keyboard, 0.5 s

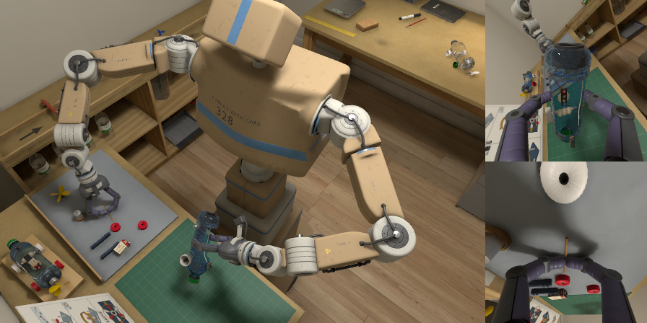R -450 1081 610, 23 92 -32, 81 0 58, 0, tips 0 -9 130, 0 7 131. L -108 925 438, -76 46 45, 64 61 47, 45, tips 0 33 145, 0 -29 146. Base. Camera 1087, 0 79 61, 100 0 0

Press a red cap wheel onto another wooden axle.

R> thumb 0 1 -2 index 0 -3 -2 L> x15
